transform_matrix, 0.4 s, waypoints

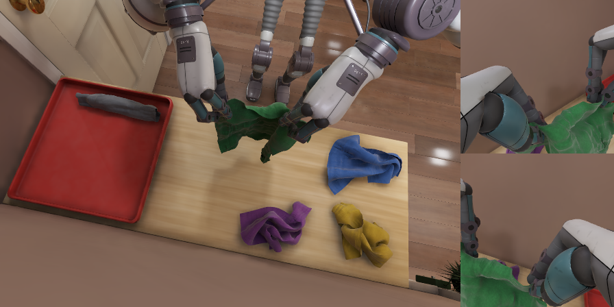R 747 -211 293, 16 39 -91, 99 -4 15, 0, tips 20 49 153, 30 62 155, 6 59 153. L 757 -77 306, 8 -32 -94, -94 28 -18, 0, tips 18 -49 154, 30 -59 154, 5 -61 154. Base. Camera 980 -177 765, -29 -1 -96, -14 99 3
right matrix: -0.021 0.987 0.157 0.747 0.920 -0.042 0.390 -0.211 0.392 0.152 -0.907 0.293; gripper: 0.000; thumb: 0.020 0.049 0.153; index: 0.030 0.062 0.155; middle: 0.006 0.059 0.153
left matrix: -0.325 -0.942 0.083 0.757 -0.903 0.282 -0.323 -0.077 0.281 -0.180 -0.943 0.306; gripper: 0.000; thumb: 0.018 -0.049 0.154; index: 0.030 -0.059 0.154; middle: 0.005 -0.061 0.154
base: 0.000 0.000 0.000

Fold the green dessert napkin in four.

right matrix: -0.010 0.985 0.173 0.749 0.963 -0.038 0.269 -0.225 0.271 0.169 -0.948 0.301; thumb: 0.026 0.084 0.137; index: 0.028 0.037 0.143; middle: 0.007 0.050 0.148
left matrix: -0.209 -0.971 0.114 0.758 -0.931 0.162 -0.326 -0.079 0.298 -0.174 -0.938 0.303; thumb: 0.026 -0.085 0.137; index: 0.028 -0.037 0.143; middle: 0.007 -0.050 0.148
